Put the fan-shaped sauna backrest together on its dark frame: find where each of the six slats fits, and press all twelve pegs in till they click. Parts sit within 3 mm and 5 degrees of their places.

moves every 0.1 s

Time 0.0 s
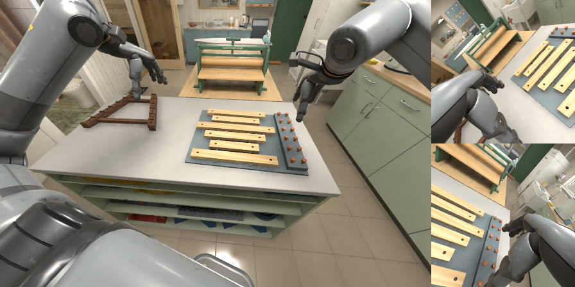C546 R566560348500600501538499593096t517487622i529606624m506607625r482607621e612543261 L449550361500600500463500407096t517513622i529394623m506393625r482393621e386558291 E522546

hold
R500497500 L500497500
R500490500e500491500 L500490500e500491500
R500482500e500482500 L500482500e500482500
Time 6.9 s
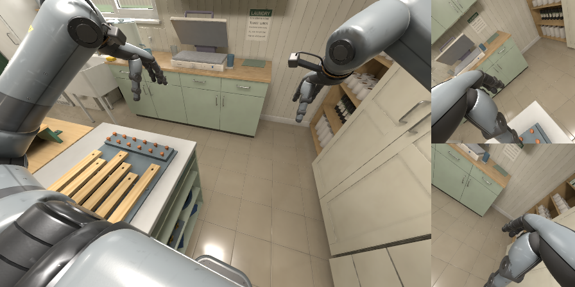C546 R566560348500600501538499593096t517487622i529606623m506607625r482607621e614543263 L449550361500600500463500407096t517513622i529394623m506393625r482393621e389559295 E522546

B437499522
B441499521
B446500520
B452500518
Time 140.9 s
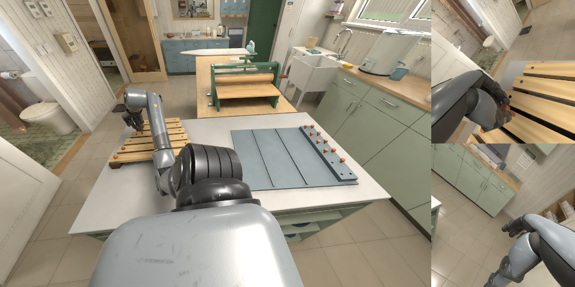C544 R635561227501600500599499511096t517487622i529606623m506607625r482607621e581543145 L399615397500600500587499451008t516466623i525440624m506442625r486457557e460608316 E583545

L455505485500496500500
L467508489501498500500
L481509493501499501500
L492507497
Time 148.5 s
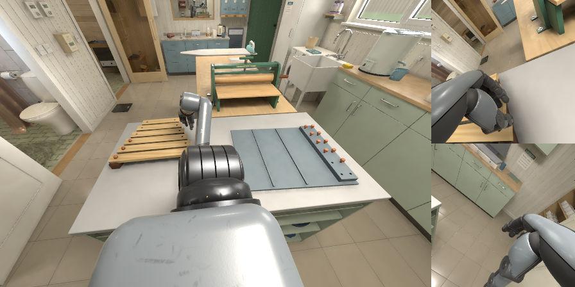C544 R635561227501600500599499511096t517487622i529606623m506607625r482607621e581543145 L468620408500600500547500412022t517473624i525434625m506434625r487460567e484620311 E583545

L554499502500511499500
L554499501500512499500
L553499501500512500500e512502500
L553499499500512500500
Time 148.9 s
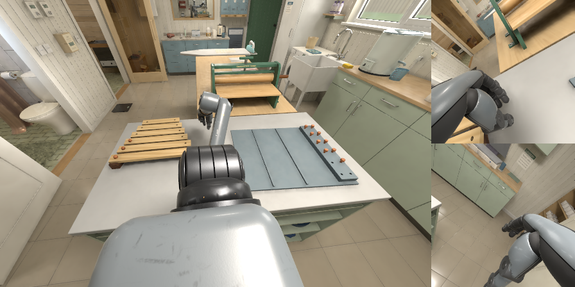C544 R635561227501600500599499511096t517487622i529606623m506607625r482607621e581543145 L492620408500600500531500405022t517473624i525434625m506434625r487460567e491621311 E583545

L553499498500512499500
L554500497500512499500
L553500496500511499500
L553499495500511499500
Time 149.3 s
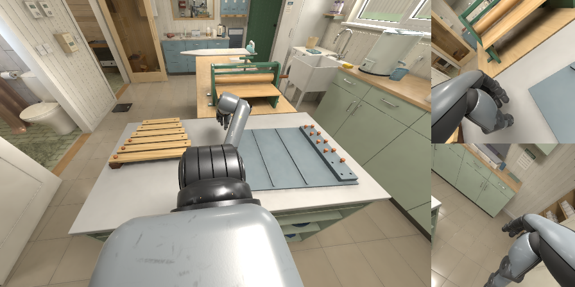C544 R635560227501600500599499511096t517487622i529606623m506607625r482607621e581543145 L515620406501600500513500401022t517473624i525434625m506434625r487460567e498621311 E583545

L553499494500512499500
L553499493500512500500
L553499492500512500500
L553498491500512499500e514497503
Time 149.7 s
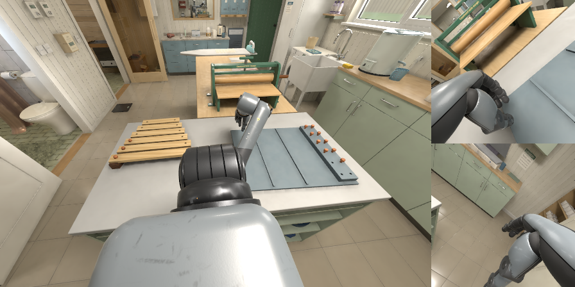C544 R635560227501600500599499511096t517487622i529606623m506607625r482607621e581543145 L539619403500600500495500400022t517473624i525434625m506434625r487460567e506621311 E583545

L552499490500512499500
L552499488500512499500
L552499487500512499500
L551499486500511500500
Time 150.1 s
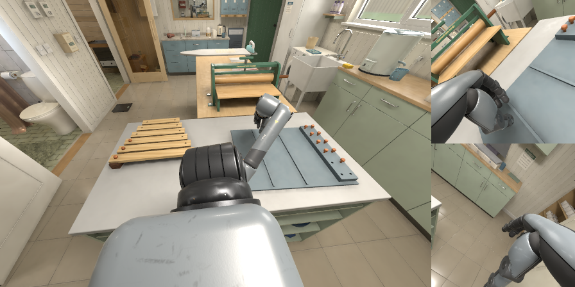C544 R635561227501600500599499511096t517487622i529606623m506607625r482607621e581543145 L562619398501600500477500403022t517473624i525434625m506434625r487460567e513619312 E583545

L551499485500511500500
L552499485500512499500
L551499484500512499500
L550498483500511499500
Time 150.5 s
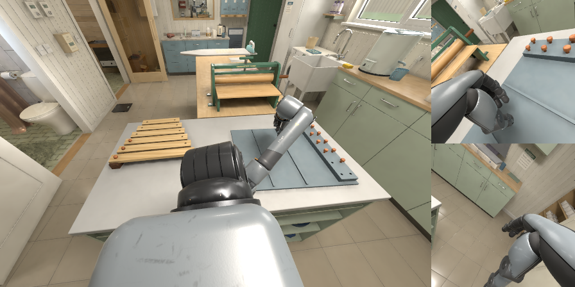C544 R635561227501600500599499511096t517487622i529606623m506607625r482607621e581543145 L585619390500600499460499408022t517473624i525434625m506434625r487460567e522617312 E583545

L550498482500511499500
L550499480500512499500
L550499479500512499500
L549498479500511500500
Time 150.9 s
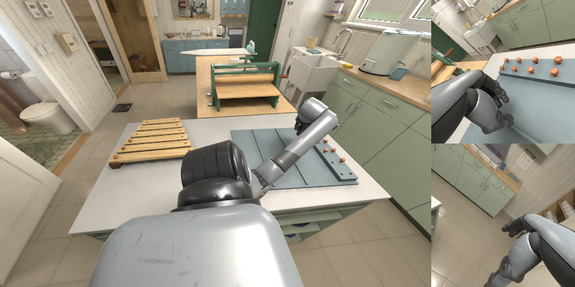C544 R635561227501600500599499511096t517487622i529606623m506607625r482607621e581543145 L607618382501600499445499417022t517473624i525434625m506434625r487460567e531613312 E583545

L548499478500511500500
L548499477500511499500
L548499476500511499500
L548499475500511499500
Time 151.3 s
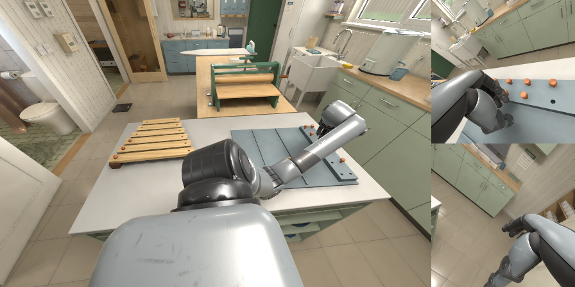C544 R635561227501600500599499511096t517487622i529606623m506607625r482607621e581543145 L629618371500600499432499427022t517473624i525434625m506434625r487460567e542607311 E583545

L547500475500511499500
L545502475500508499500
L541504477
L529507483500501499500
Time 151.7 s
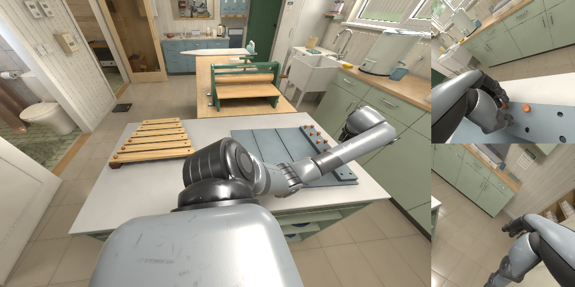C544 R635561227501600500599499511096t517487622i529606623m506607625r482607621e581543145 L648619361500600499425499434022t517473624i525434625m506434625r487460567e552599309 E583545

L517509489
L507507495
hold
hold
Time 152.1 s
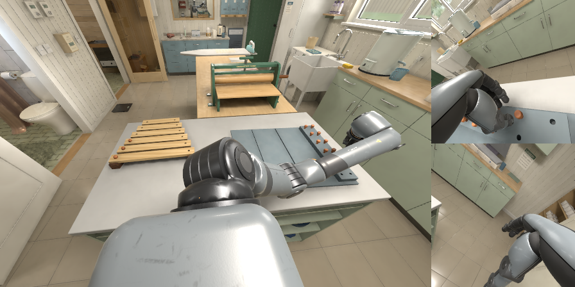C544 R635561227501600500599499511096t517487622i529606623m506607625r482607621e581543145 L651622359501600499425500434022t517473624i525434625m506434625r487460567e554597308 E583545

hold
L501504497501500500500
L502510495502500501500
L502516495
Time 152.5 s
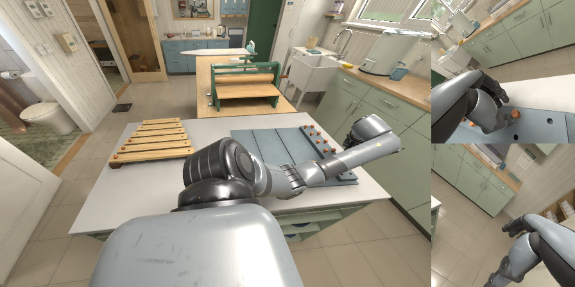C544 R635561227501600500599499511096t517487622i529606623m506607625r482607621e581543145 L651625358500600500425500434022t517473624i525434625m506434625r487460567e553598307 E583545

L502518495
L501517497
L500514499t500496500i500504500m500503500
L500509500t500494500i499506500m500505500
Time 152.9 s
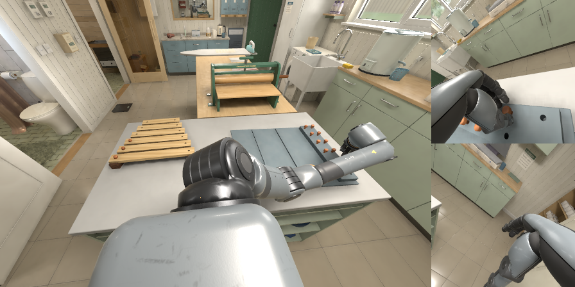C544 R635561227501600500599499511096t517487622i529606623m506607625r482607621e581543145 L651632357500600500425500434019t517471624i525436625m506435625r487460567e552600306 E583545

L500506500t500494500i499506500m500505500
L500503500t500494500i499507500m500505500
L500502500t500495500m500505500
L500501500t500495498i500503499m500502499
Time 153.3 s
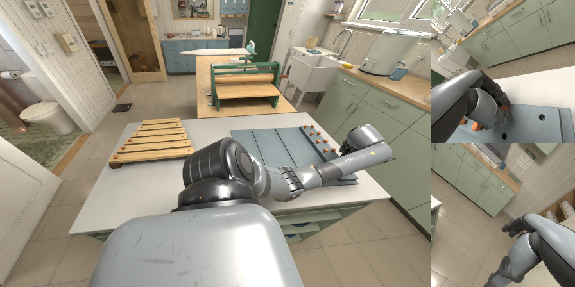C544 R635561227501600500599499511096t517487622i529606623m506607625r482607621e581543145 L652633357500600500425501434010t517467625i525441626m506440625r487460567e552600306 E583545

Lt501488495i500505497m500504497r500500497
Lt502482493i499508496m500506496
Lt502482494m500508497r500500497
L500498500t502482494i499510497m500509497r500500497
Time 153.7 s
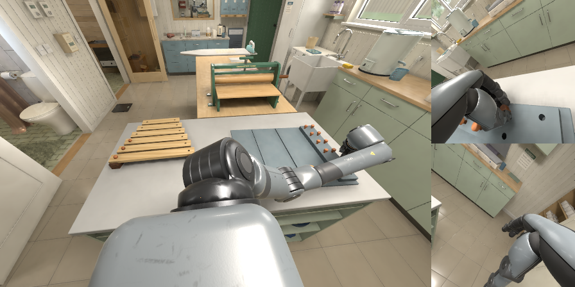C544 R635561227501600500599499511096t517487622i529606623m506607625r482607621e581543145 L652633357500600500425500434008t517465623i525441625m506440624r487460564e552600306 E583545

L500489500m500509496r500500497
L499479501r500500497
L495469504500499500500i499510496r500500497
L488465509500497500500
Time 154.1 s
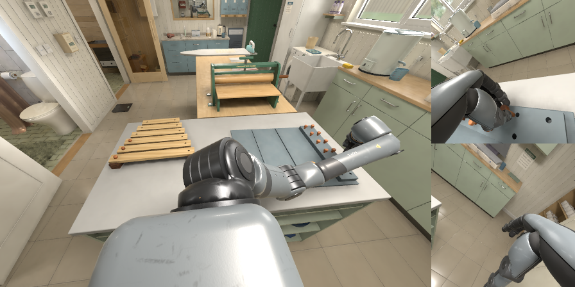C544 R635561227501600500599499511096t517487622i529606623m506607625r482607621e581543145 L650623358500600500426501433008t517465623i525442625m506440624r487460560e553599307 E583545

L476470519500495500500r500499497
L465479528500492500500
L459488533500490501500
L457495534500490501500r500499499
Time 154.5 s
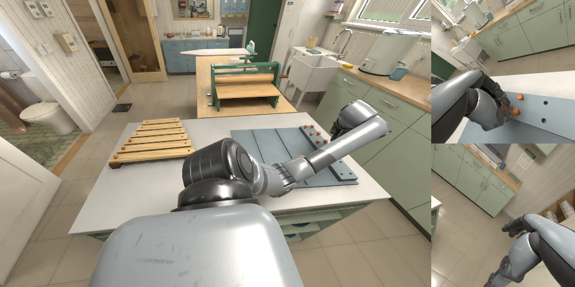C544 R635561227501600500599499511096t517487622i529606623m506607625r482607621e581543145 L635615370500600501435501424008t517465623i525442624m506440624r487459558e549601311 E583545

L456499533500490500500
L455500532500490500500
L454500531500490501500
L454501529499489501500
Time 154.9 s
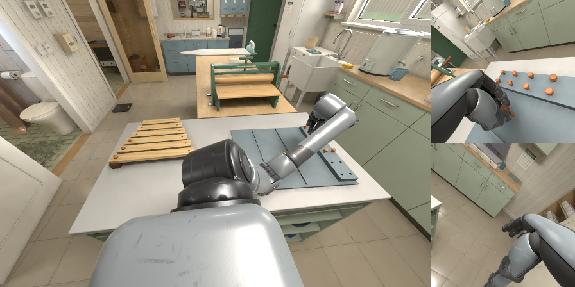C544 R635561227501600500599499511096t517487622i529606623m506607625r482607621e581543145 L615614384500600501447501415008t517465623i525442624m506440624r487458557e540606315 E583545

L454501529500489501500
L453500528500489501500
L452500527500489500500
L452500525500489500500
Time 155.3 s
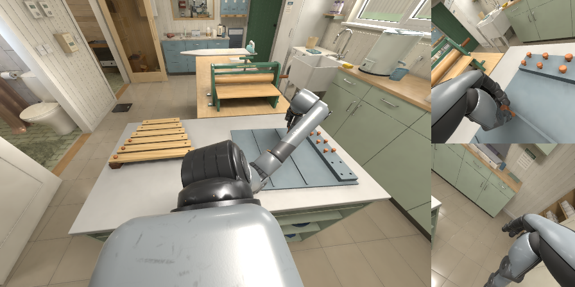C544 R635561227501600500599499511096t517487622i529606623m506607625r482607621e581543145 L594614397501600500462500407008t517465623i525442624m506440624r487458557e532610318 E583545

L451500524500489501500
L451500523500489501500e479505508
L450500522500489500500
L449500521500489500500
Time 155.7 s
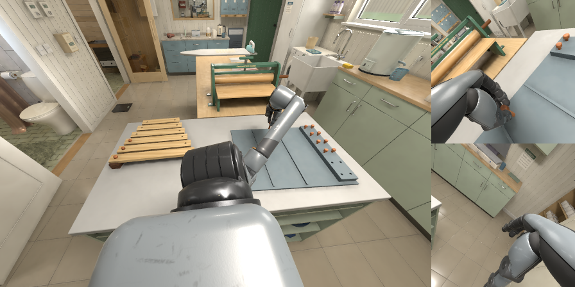C544 R635561227501600500599499511096t517487622i529606623m506607625r482607621e581543145 L572614407501600500478500402008t517465623i525442624m506440624r487458557e523612321 E583545

L449500520500489501500
L449500518500489501500
L449500517500489500500
L448501516500488500500
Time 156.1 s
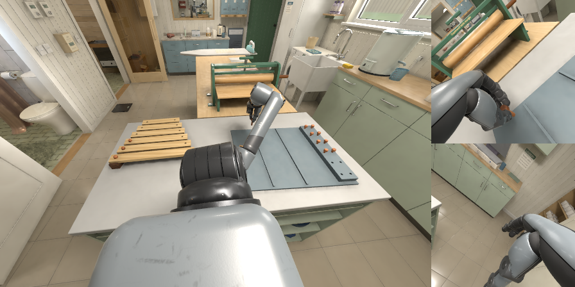C544 R635561227501600500599499511096t517487622i529606623m506607625r482607621e581543145 L549614415501600500495500400008t517465623i525442624m506440624r487458557e515613323 E583545

L447501514500488501500
L447500513500489501500
L447500511500489500500
L446500510500488500500
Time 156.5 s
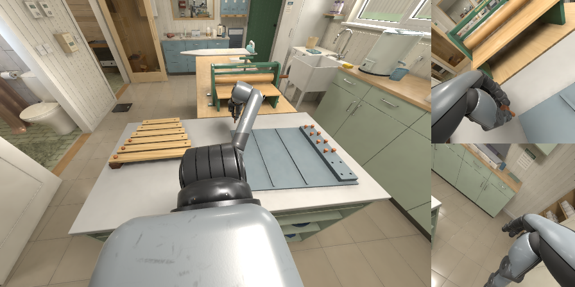C544 R635561227501600500599499511096t517487622i529606623m506607625r482607621e581543145 L526615421501600500513500401008t517465623i525442624m506440624r487458557e508614324 E583545

L446500509500488501500
L446500507500489501500e480500503
L446500505500489500500e479499503
L445500504500489500500
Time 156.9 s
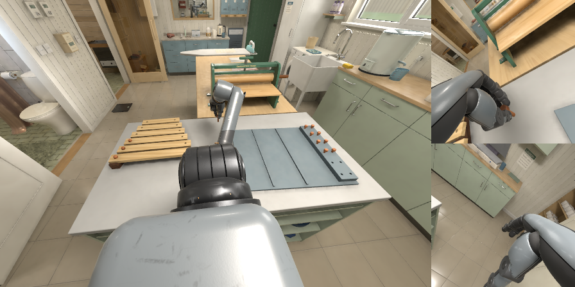C544 R635560227501600500599499511096t517487622i529606623m506607625r482607621e581543145 L502614424501600500530500405008t517465623i525442624m506440624r487458557e500614325 E583545

L445500503500489501500
L446500502500488501500
L446500500500488500500
L446500498500489500500
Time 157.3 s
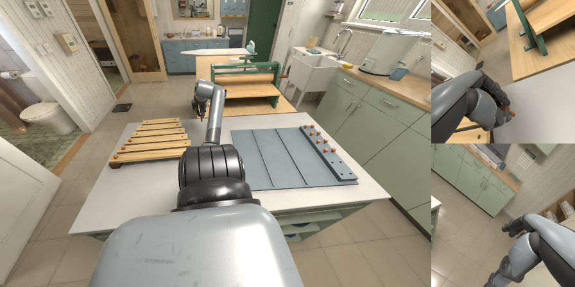C544 R635561227501600500599499511096t517487622i529606623m506607625r482607621e581543145 L477614424501600500546500411008t517465623i525442624m506440624r487458557e493613326 E583545

L445500497500489501500
L445500496500489501500
L446500495500489500500
L446500494500489500500
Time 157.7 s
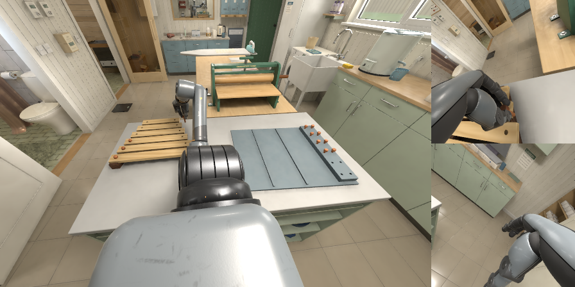C544 R635561227501600500599499511096t517487622i529606623m506607625r482607621e581543145 L453615423501600500560499420008t517465623i525442624m506440624r487458557e485611327 E583545

L446500492500489501500
L446500491500489501500e478494498
L447500489500489501500
L447500488500490501500
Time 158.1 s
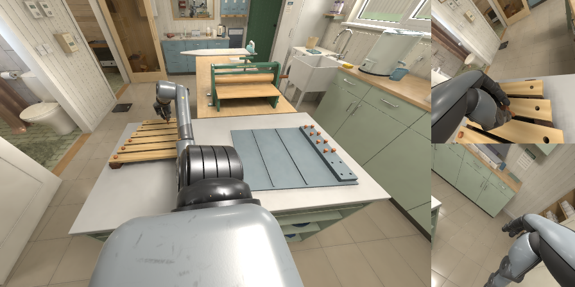C544 R635561227501600500599499511096t517487622i529606623m506607625r482607621e581543145 L429615419500600500573499431008t517465623i525442624m506440624r487458557e476608327 E583545

L447500488500490500500
L447500487500489500500
L447500486501489501500
L448501484501490501500
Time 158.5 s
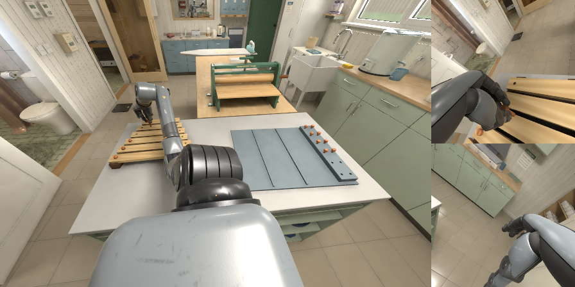C544 R635561227501600500599499511096t517487622i529606623m506607625r482607621e581543145 L405615413501600500583500444008t517465623i525442624m506440624r487458557e467604328 E583545

L450503483500493501500
L454504485
L467507489500499501500
L481508493
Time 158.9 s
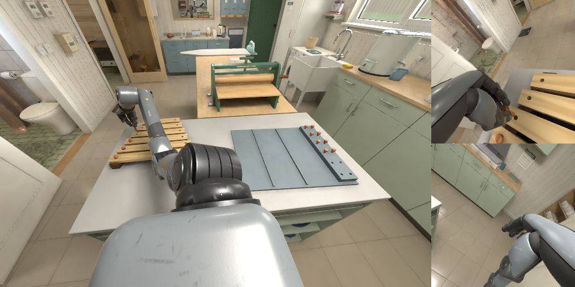C544 R635561227501600500599499511096t517487622i529606623m506607625r482607621e581543145 L388617407500600500585500448008t517465623i525442624m506440624r487458557e459600326 E583545

L492506497
L498502499
hold
hold
hold
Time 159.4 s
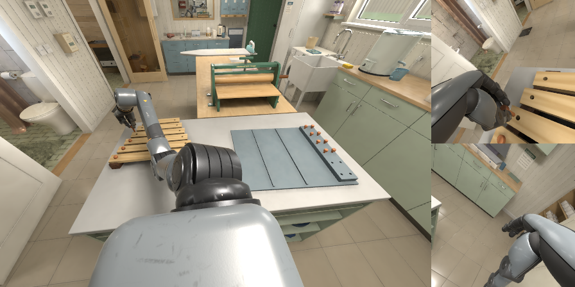C544 R635561227501600500599499511096t517487622i529606623m506607625r482607621e581543145 L387618407500600500585500448008t517465623i525442624m506440624r487458557e458600325 E583545

L501502499
L502505499
L502506499
L501505499
